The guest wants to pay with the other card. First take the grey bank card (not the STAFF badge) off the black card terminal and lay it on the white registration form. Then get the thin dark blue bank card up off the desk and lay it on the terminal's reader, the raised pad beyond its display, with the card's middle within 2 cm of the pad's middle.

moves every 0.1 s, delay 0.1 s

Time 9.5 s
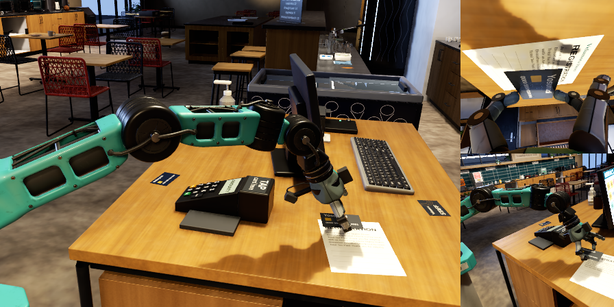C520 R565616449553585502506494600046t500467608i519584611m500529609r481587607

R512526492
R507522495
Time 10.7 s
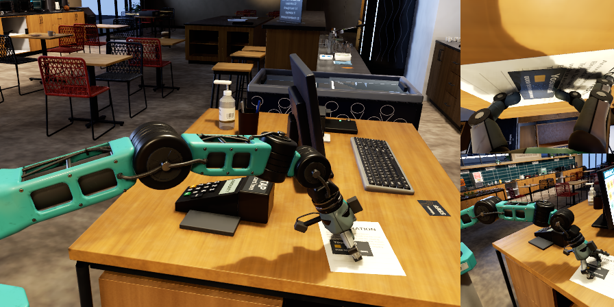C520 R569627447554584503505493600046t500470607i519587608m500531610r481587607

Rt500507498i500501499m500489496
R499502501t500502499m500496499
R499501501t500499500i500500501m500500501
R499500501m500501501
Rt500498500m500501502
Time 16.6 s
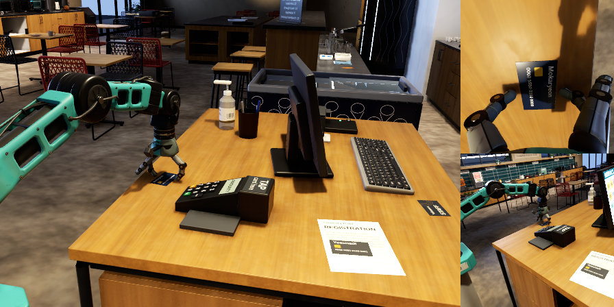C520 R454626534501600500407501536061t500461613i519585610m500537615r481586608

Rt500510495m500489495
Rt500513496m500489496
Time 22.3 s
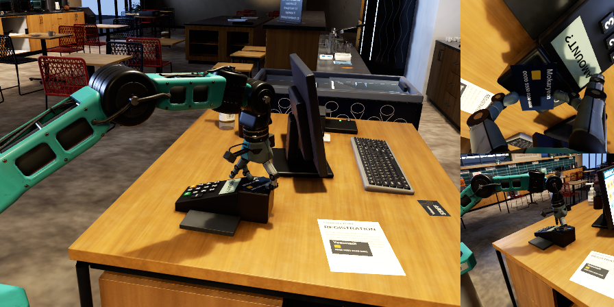C520 R518608485511599509434500576047t500467608i519578615m500529609r481587607

R499497501t500498502
R500492501t500493508m500506505
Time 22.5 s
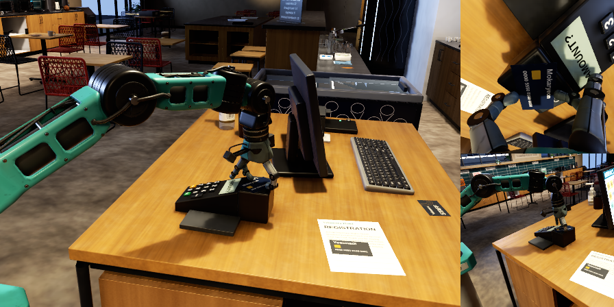C520 R518608485511599509434500576048t500466609i519578616m500530609r481587607

R500488500t500495507i500505496m500507507
R496482497t500497504i500504497r500499501
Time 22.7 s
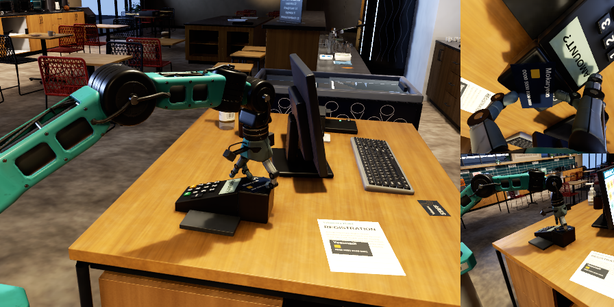C520 R518606485511599509434500576055t500463612i519577616m500533611r481587607

R491478493t500501500
R482475487i500503497
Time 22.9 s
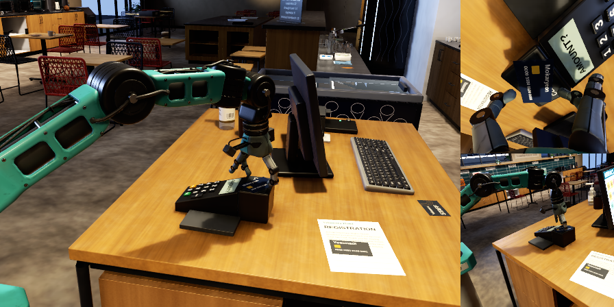C520 R517602484511599509434500576060t500461615i519580614m500537615r481587608

R475475481i500504497
R471477478i500505495
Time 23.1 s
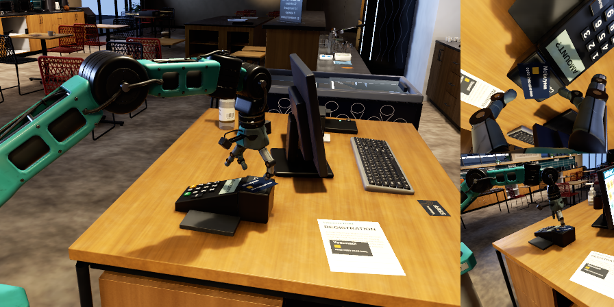C520 R512596481511599509434500576060t500462615i519581613m500537616r481586608

R471481479t500499500i500506494
R474484481t500499500
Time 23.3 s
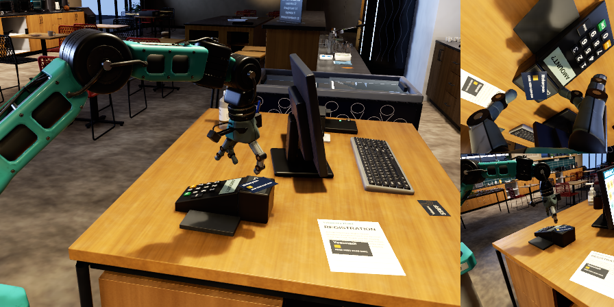C520 R506592476511599509434500576059t500463615i519582612m500537616r481586608

R477487484i500502498
R482491486
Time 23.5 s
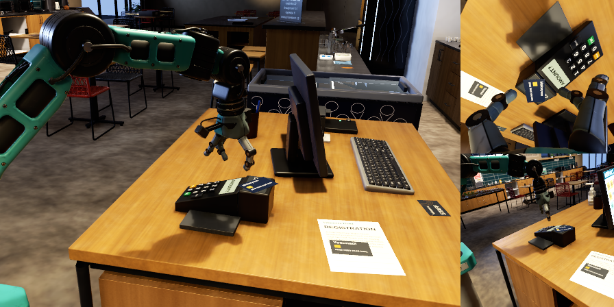C520 R502589474511599509434500576060t500462615i519582612m500537616r481586608

R485493489
R492497494i500505496
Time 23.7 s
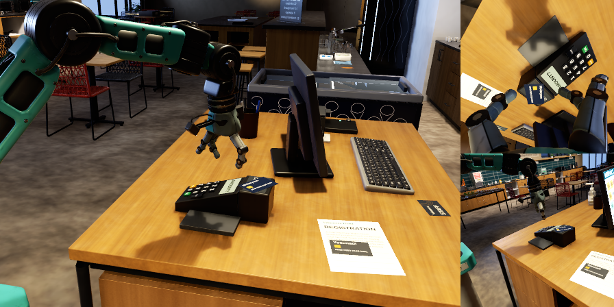C520 R497587470511599509434500576060t500462615i519581613m500537616r481586608

hold
R500500500
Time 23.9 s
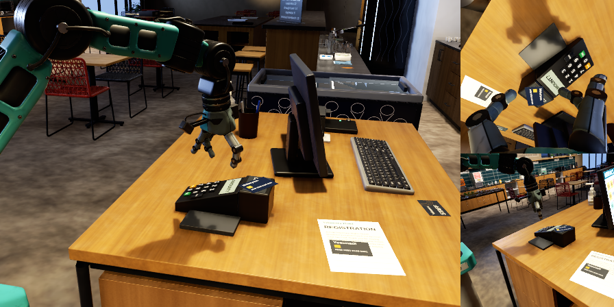C520 R495586469511599509434500576060t500462615i519582612m500537616r481586608

hold
hold
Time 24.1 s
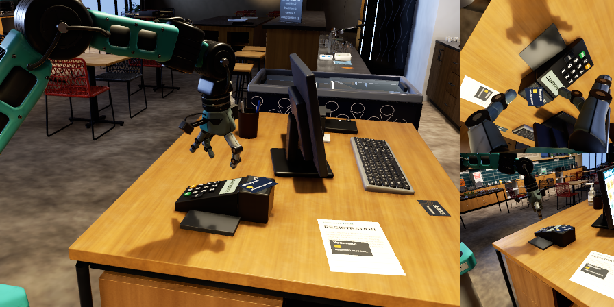C520 R495586469511599509434500576060t500462615i519585610m500537616r481586608

hold
hold
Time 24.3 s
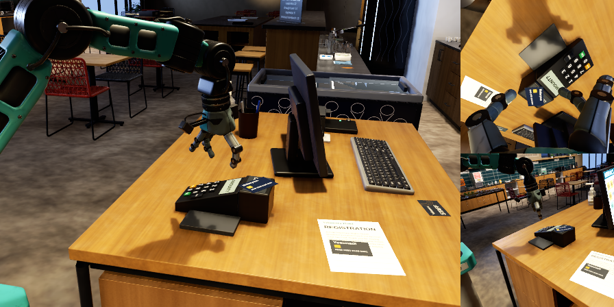C520 R495586469511599509434500576060t500462615i519586609m500537616r481586608

hold
hold
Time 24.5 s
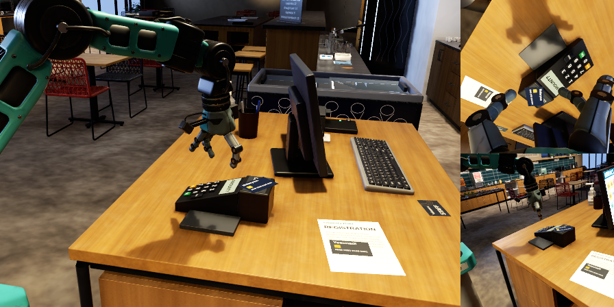C520 R495586469511599509434500576060t500462615i519586609m500537616r481586608

hold
hold
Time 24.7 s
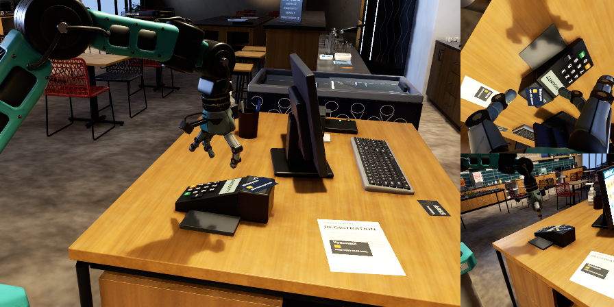C520 R495586469511599509434500576060t500462615i519586609m500537616r481586608

hold
hold
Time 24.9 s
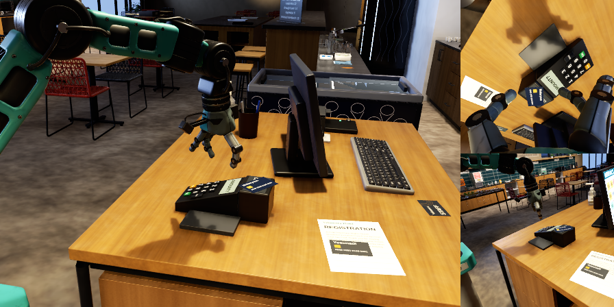C520 R495586469511599509434500576060t500462615i519586609m500537616r481586608

done
